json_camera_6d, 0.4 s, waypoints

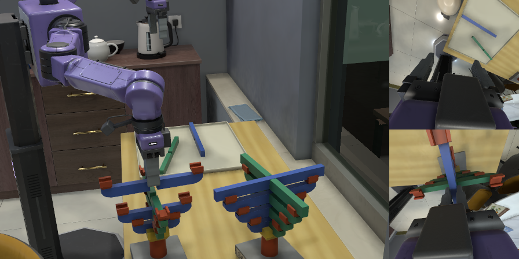R -96 112 1122, 4 92 38, 26 36 -90, 15. L -137 -363 1836, 4 92 39, 41 34 -85, 94. Base. Camera 772, -4 -92 -39
{"right": {"position": [-0.096, 0.112, 1.122], "rotation": [0.965, -0.137, 0.225, 0.260, 0.361, -0.895], "gripper": 0.015}, "left": {"position": [-0.137, -0.363, 1.836], "rotation": [0.911, -0.194, 0.363, 0.410, 0.337, -0.847], "gripper": 0.094}, "base": [0.000, 0.000, 0.000]}

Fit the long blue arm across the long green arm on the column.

{"right": {"position": [-0.096, 0.122, 1.126], "rotation": [0.964, -0.139, 0.229, 0.264, 0.361, -0.894], "gripper": 0.000}, "left": {"position": [-0.137, -0.363, 1.836], "rotation": [0.911, -0.194, 0.363, 0.410, 0.337, -0.847], "gripper": 0.094}, "base": [0.000, 0.000, 0.000]}
